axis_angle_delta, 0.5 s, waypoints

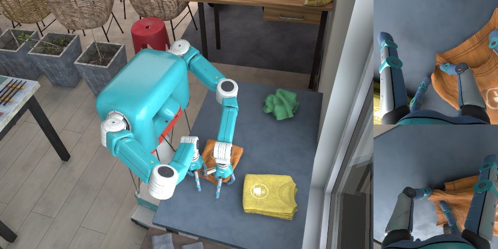R 304 -121 13, 5 1 -100, 82 58 5, 27, tips 0 -20 123, 96 0 109, 0 20 122, -96 0 109. L 433 -108 13, 0 -5 -100, -99 -13 1, 28, tips 0 20 123, 92 0 112, 0 -21 123, -96 0 108. Base. Camera 841 -870 1369, -40 54 -74, 87 48 -12

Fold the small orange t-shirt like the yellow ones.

right position: 0.0 0.0 -0.2; rotation: -0.49 0.85 0.16 0.2; gripper: 1.0; thumb: 0.0 1.0 0.0; index: 0.0 0.0 0.0; middle: 0.0 -0.7 0.1; ring: -0.1 0.0 0.0
left position: 0.0 0.1 -0.2; rotation: -0.29 -0.92 0.26 0.2; gripper: 0.9; thumb: 0.0 -0.9 0.0; index: 0.3 0.0 -0.3; middle: 0.0 1.1 0.0; ring: 0.0 0.0 -0.1
base: 0.0 0.0 0.0
